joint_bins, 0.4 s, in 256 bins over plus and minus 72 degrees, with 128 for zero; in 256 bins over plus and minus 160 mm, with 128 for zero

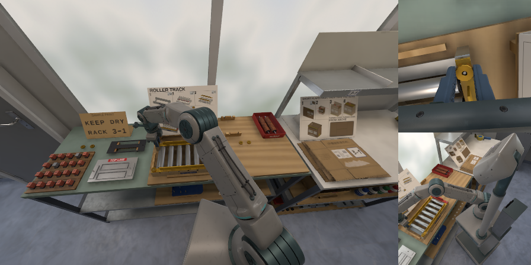R joints -50 57 20 65 -19 62 144, 389 566 90, -1 -1 -100, 96 28 -1, 23. Torso joints 584. Base. Head 18 48. Camera -2 175 734, 64 21 -74, 31 -95 0

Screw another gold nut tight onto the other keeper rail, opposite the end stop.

130 128 131 129 125 128 112 89 128 128 128 128 128 128
